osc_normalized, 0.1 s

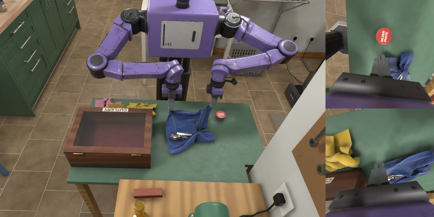R 356 -40 85, 18 0 -98, 1 100 0, 2. L 336 178 88, 14 0 -99, 99 0 14, 2. Base. Camera 1150 -117 931, -68 3 -73, 0 100 4

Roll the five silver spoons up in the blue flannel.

[-0.011, -0.003, -0.011, -0.009, 0.003, -0.001, 1.00, -0.004, 0.000, -0.012, 0.003, 0.014, 0.000, 0.94, 0.000, 0.000, 0.000]
